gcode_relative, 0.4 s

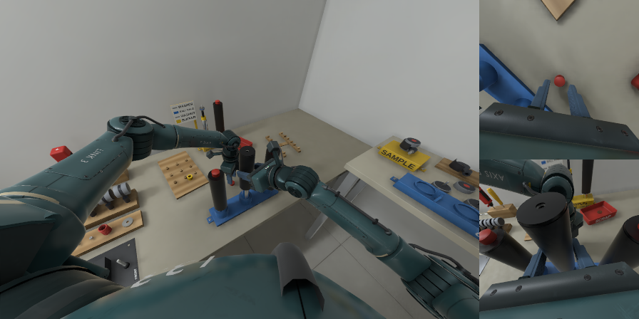R 473 95 200, 47 73 -50, 84 -54 0, 49. L 550 177 45, -1 0 -100, 100 -7 -1, 36. Base. Head 15 43. Camera 109 22 600, 70 19 -69, 26 -97 0

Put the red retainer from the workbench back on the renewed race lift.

T1 G91 G1 X-0.3 Y0.2 Z-14.7 A0.0 B0.0 C0.0 S38.7
